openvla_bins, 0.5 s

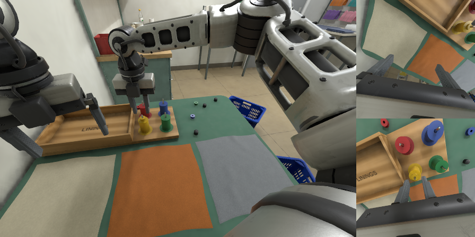R -127 -31 464, 0 74 67, 100 -4 4, 32. L -216 42 274, 0 74 67, 88 -31 35, 110. Base. Head -28 42. Camera 409, 0 -74 -67

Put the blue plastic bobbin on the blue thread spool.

184 102 142 128 124 125 74 128 128 128 128 128 128 255 128 128 128 128 128
